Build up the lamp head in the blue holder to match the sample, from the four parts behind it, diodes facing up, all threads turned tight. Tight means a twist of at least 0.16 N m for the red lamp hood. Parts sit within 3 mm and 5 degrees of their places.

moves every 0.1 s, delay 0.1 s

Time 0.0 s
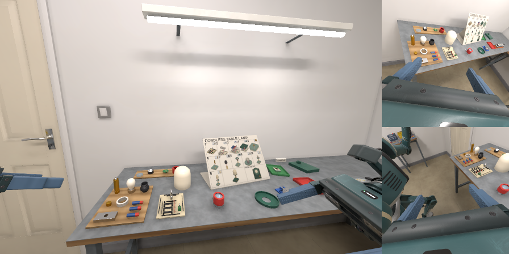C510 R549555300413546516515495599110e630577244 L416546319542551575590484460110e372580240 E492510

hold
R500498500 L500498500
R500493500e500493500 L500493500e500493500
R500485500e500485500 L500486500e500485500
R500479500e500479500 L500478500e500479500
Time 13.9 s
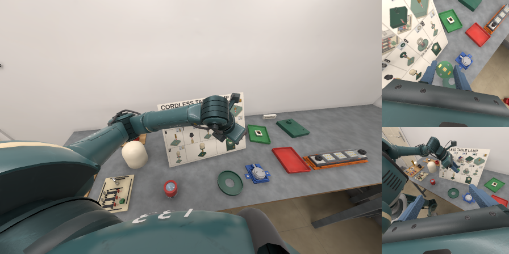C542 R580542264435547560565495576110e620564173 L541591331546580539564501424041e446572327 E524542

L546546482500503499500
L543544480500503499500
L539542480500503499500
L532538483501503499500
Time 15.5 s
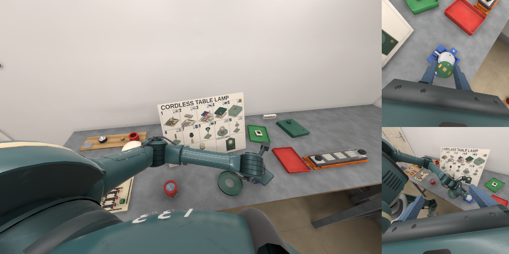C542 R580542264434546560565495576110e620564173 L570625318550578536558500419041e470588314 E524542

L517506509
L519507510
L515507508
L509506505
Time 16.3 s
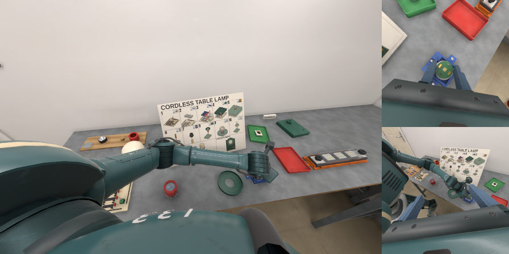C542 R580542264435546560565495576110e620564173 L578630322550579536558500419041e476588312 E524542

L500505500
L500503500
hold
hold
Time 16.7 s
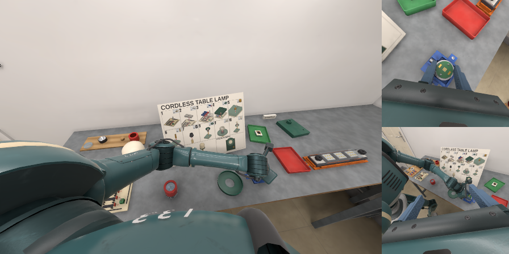C542 R580542264435546560565495576110e620564173 L578631322550578536558500419041e476588312 E524542

L500501500499500501516
hold
hold
L500500500
L498491501501499500500
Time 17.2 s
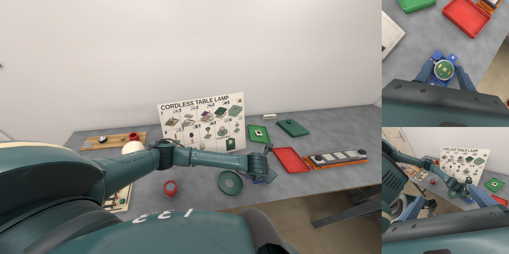C542 R580542264434546560565495576110e620564173 L578632322550579536558500419057e476588312 E524542

L495476503
L488461509499497499500
L476453515497494500500
L465450519496491500500
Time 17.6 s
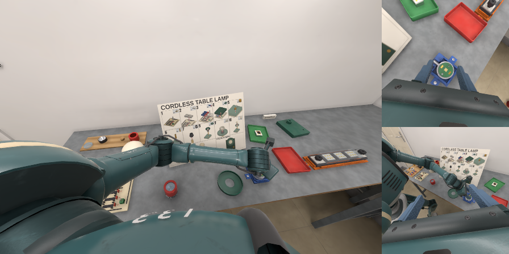C542 R580542264434546560565495576110e619564173 L575623323549579537560500420057e474586314 E524542

L459451520496489499500
L455453520496488498500e470483518
L452454518495488498500
L450454516495487498500
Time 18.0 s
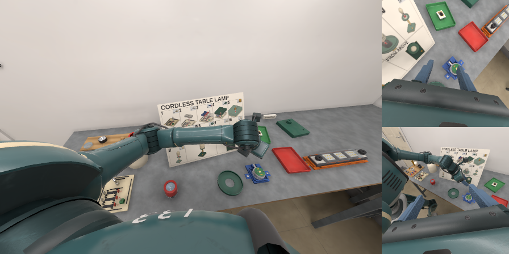C542 R580542264434546560565495576110e620564173 L559602331545580539571494430057e463579322 E524542

L450455514496486497500
L449456513496486496500
L447457513497485496500e464479509
L446459514497484495500e460473508
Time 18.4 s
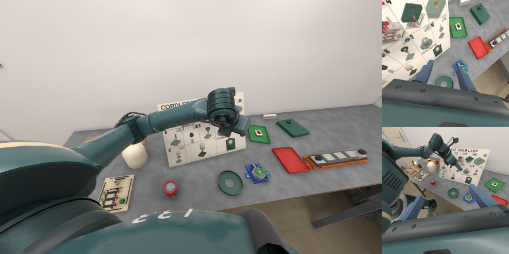C542 R580542264434546560565495576110e620564173 L538583337542580543582487445057e449573326 E524542

L444460516498482495500e454465506
L443463517498481495500e452465501
L442465519498480495500e450465495
L440469522499478495500e451472489
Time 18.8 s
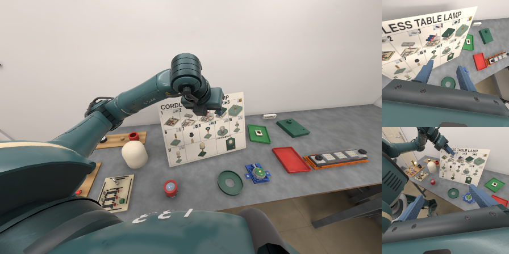C542 R580542264434546560565495576110e620564173 L515566343536579550592479467057e431560329 E524542

L438473525499477495500e457483485
L438478527499476495500e460489482
L437483529499476496500
L437488530499476496500
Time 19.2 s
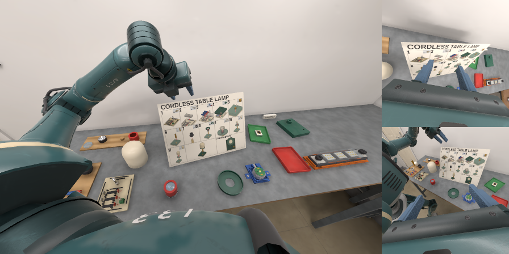C542 R580542264434546560565495576110e620564174 L492556352526577558596472494057e412551323 E524542

L436494531499476496500
L436499531500476496500
L436504530500477496500
L436510528499478496500
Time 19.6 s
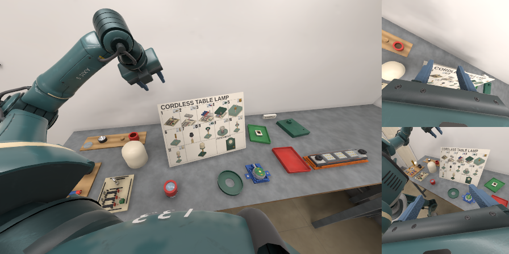C542 R580542264434546560565495576110e620564173 L463552366507577564589466531057e397548312 E524542

L437516525498479496500
L438523522497480496500
L439529518495481496500
L441535513493482496500
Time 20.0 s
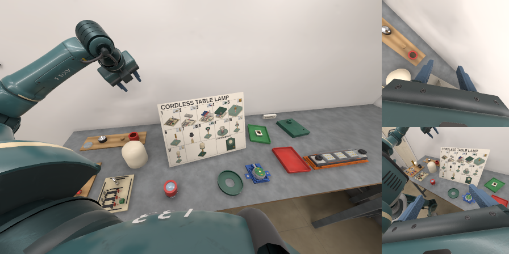C542 R580542264434546560565495576110e620564173 L436558376493579561573462557057e386544300 E524542

L444539509491483495500
L447543505489484494500
L449546502487484493500
L451549498486485493500
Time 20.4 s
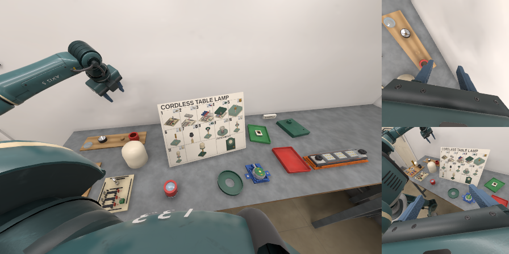C542 R580542264434546560565495576110e620564174 L412574381485587548553466578057e381540292 E524542

L453551495485486492500
L455552492484486492500
L458552490483486491500
L461551487484488491500
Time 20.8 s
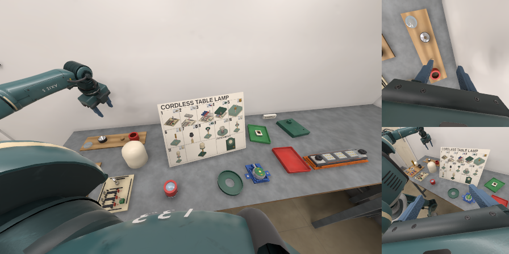C542 R580542264434546560565495576110e620564174 L394592379487595528534478591057e382541292 E524542

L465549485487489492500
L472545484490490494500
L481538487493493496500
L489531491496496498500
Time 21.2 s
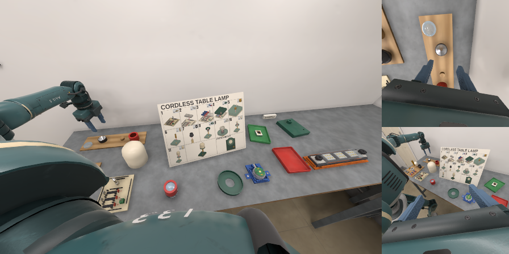C542 R580542264435546560565495576110e620564173 L378616373498600504513496599057e385549297 E524542

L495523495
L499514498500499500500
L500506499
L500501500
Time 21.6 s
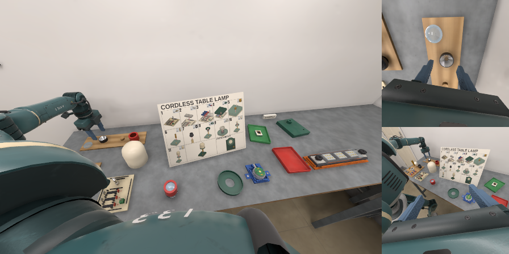C542 R580542264434546560565495576110e620564173 L375626370500600500510500600057e386553298 E524542

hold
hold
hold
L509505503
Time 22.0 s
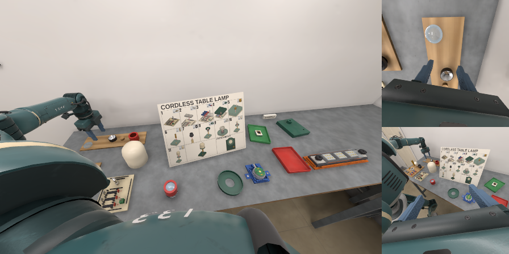C542 R580542264434546560565495576110e620564173 L375626370500600500509500600057e386553298 E524542

L517511506
L516519505
L508522503
L502520500
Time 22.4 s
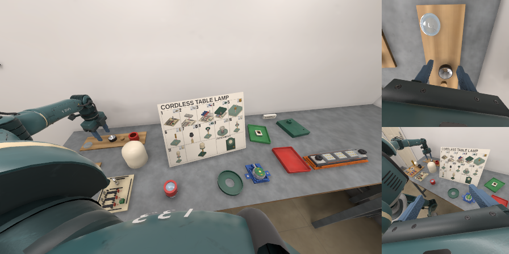C542 R580542264434546560565495576110e620564173 L379630372500600501509499600057e388555300 E524542

L500514500
L500508500
hold
hold
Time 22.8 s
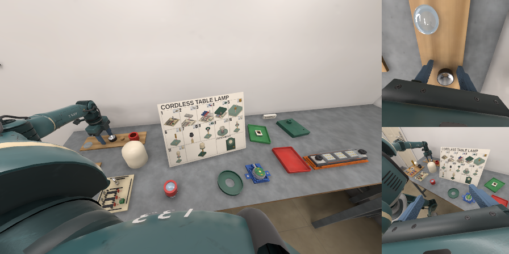C542 R580542264435546560565495576110e620564173 L380637372500600500509500600057e390559301 E524542

hold
L500486500
L500473500
L499470500
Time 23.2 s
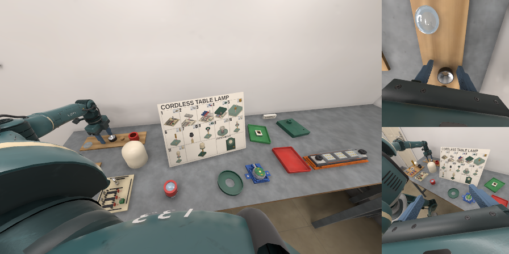C542 R580542264435546560565495576110e620564173 L380635372500600500509500600057e389558301 E524542

L500479500
L500490500
L500496500
hold
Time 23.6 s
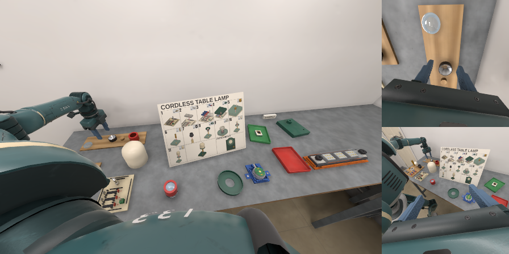C542 R580542264434546560565495576110e620564173 L380626372500600500509500600057e387553299 E524542

hold
L512505502
L522510504
L520517503
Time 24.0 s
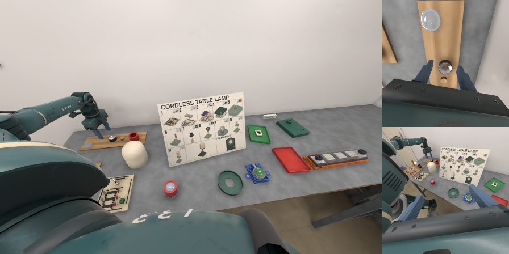C542 R580542264435546560565495576110e620564174 L383627373500600501509499600057e387554300 E524542

L511522501
L504521500
L501516500
L500508500
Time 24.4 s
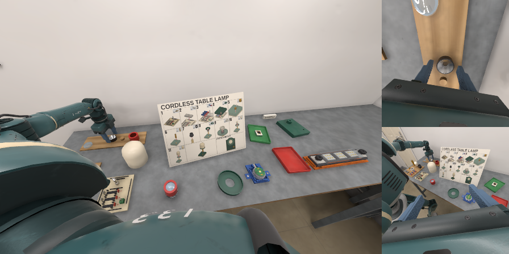C542 R580542264435546560565495576110e620564173 L387635373500600500509500600057e390558301 E524542

L500503500
hold
hold
L500486500
L500473500
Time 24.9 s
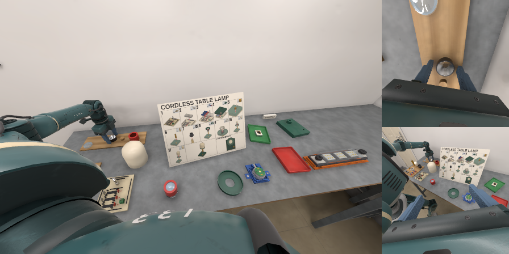C542 R580542264434546560565495576110e620564173 L387636373500600500509500600057e390559302 E524542

L500470500
L500479500
L500489500
hold
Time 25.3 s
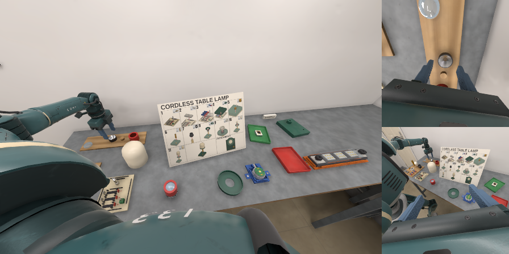C542 R580542264434546560565495576110e620564174 L387626373500600501509499600057e388554300 E524542

L500500500
hold
L500502500
L500510500
L500519500
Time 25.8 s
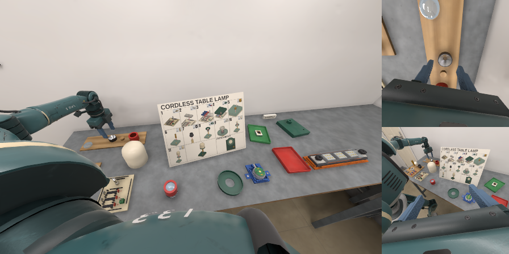C542 R580542264434546560565495576110e620564173 L387625373500600501509499600057e388554300 E524542

L500522500
L500520500
L500516500
L500512500
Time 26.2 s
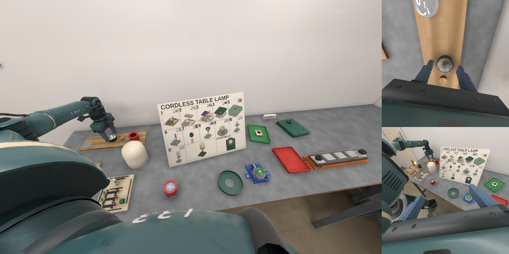C542 R580542264434546560565495576110e620564173 L387633373500600500509500600057e389557301 E524542

hold
hold
hold
L500486500
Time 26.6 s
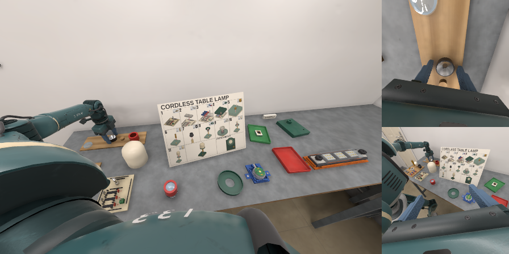C542 R580542264435546560565495576110e620564173 L387636373500600500509500600057e390559302 E524542

L500473500
L500471500
L501480500
L500489500
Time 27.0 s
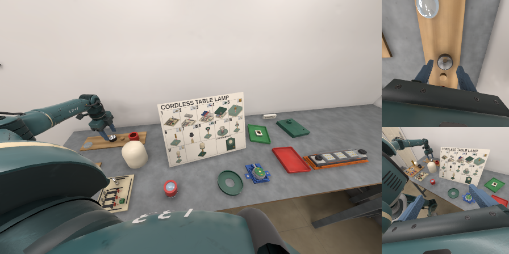C542 R580542264434546560565495576110e620564174 L387628373500600501509499600057e388555300 E524542

hold
hold
hold
L500509500
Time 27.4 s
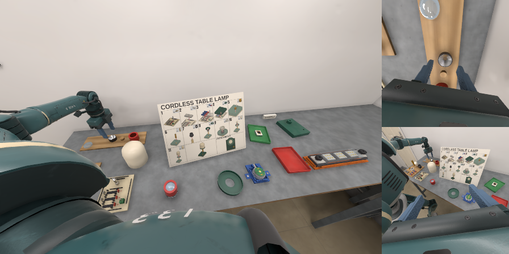C542 R580542264434546560565495576110e620564173 L387625373500600501509499600057e388554300 E524542

L500517500
L500521500
L500518500
L500514500
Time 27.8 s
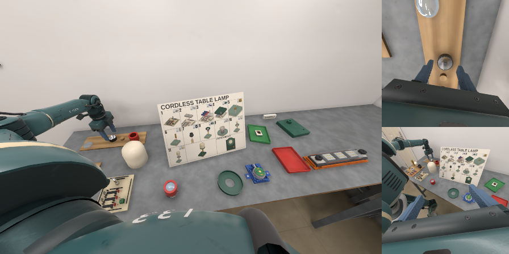C542 R580542264435546560565495576110e620564173 L387631373500600500509500600057e389556301 E524542

L501510500
L500505500
hold
hold
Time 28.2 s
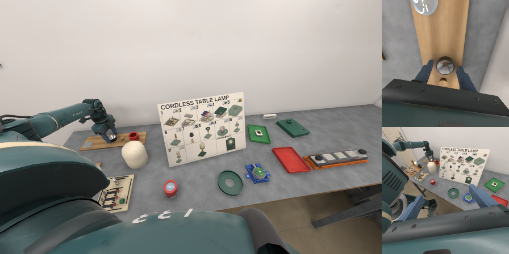C542 R580542264434546560565495576110e620564173 L387635373500600500509500600057e390558301 E524542

L500486500
L500473501
L499471501
L500480500
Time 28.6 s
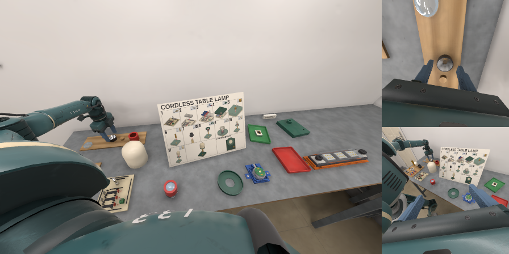C542 R580542264434546560565495576110e620564173 L387630373500600501509499600057e389556301 E524542

L500489500
hold
hold
hold
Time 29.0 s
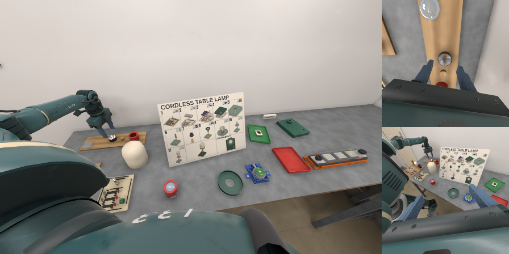C542 R580542264434546560565495576110e620564173 L387624373500600501509499600057e388554300 E524542

hold
L500511499
L500521499
L500526499
L500523500
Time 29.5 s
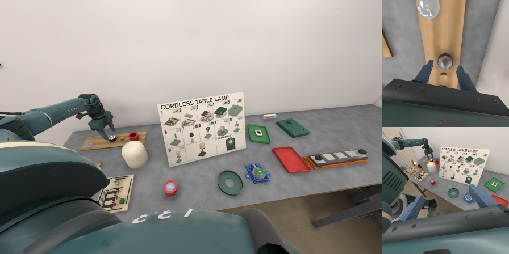C542 R580542264434546560565495576110e620564173 L387630373500600500509500600057e388555300 E524542

L500518500
L500513500
hold
L500502500
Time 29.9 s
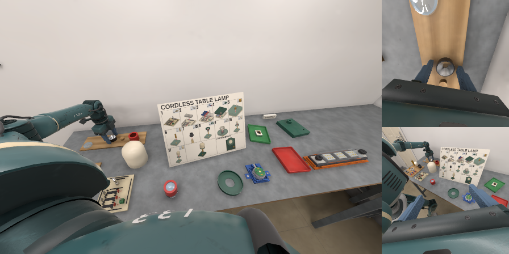C542 R580542264434546560565495576110e620564173 L387637373500600500509500600057e390559301 E524542

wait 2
L501500500500500500481
hold
L500500500
hold
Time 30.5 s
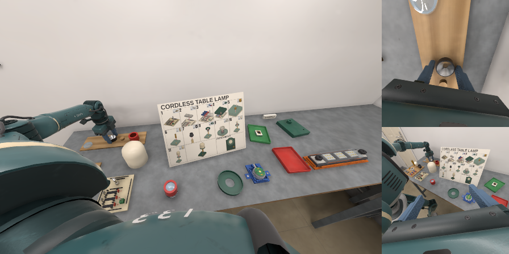C542 R580542264434546560565495576110e620564173 L387637373500600501509499600046e390559302 E524542

hold
L500500500500500500495
L501492499
L502477498
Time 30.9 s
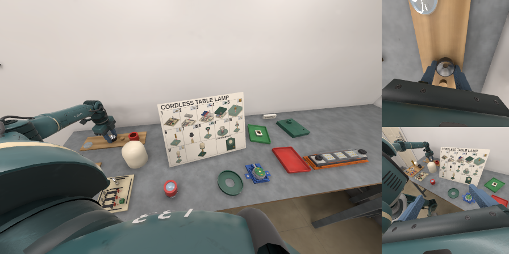C542 R580542264434546560565495576110e620564173 L387637373500600500509500600041e390559302 E524542

L506459497500501499500
L513446495499503498500
L524442491499507494500
L537445488498512488500
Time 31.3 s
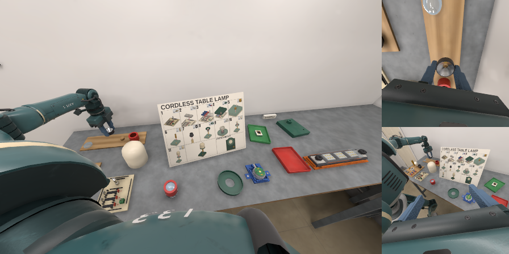C542 R580542264434546560565495576110e620564174 L390622372501600500511499599041e386552298 E524542

L546448486498516483500
L550451485498519481500
L552452485499520480500
L553452485499520479500
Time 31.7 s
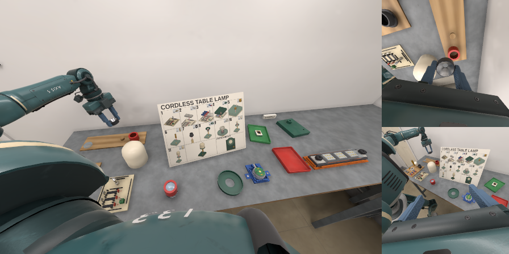C542 R580542264434546560565495576110e620564174 L410598365524597495535496594041e383545295 E524542

L553451484500520478500
L553451484502520478500
L552450483503520477500e503500507
L552450483503520477500
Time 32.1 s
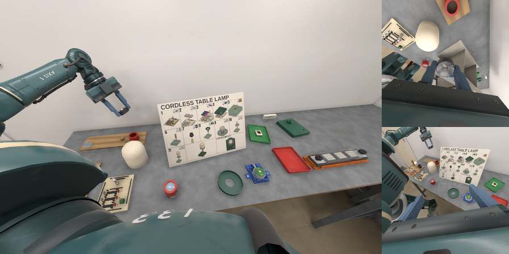C542 R580542264434546560565495576110e620564174 L432577359549586486556481580041e384544296 E524542

L551449483503519476500
L551450483504519476500
L550450482504519475500
L550450480505519475500
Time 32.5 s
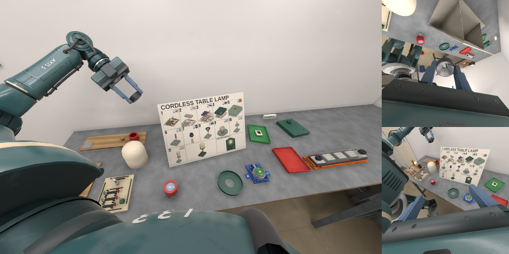C542 R580542264435546560565495576110e620564173 L453557352569567474566456561041e387546301 E524542

L550451479505519473500
L550451478505519472500
L549453476505518470500
L549455474504518468500
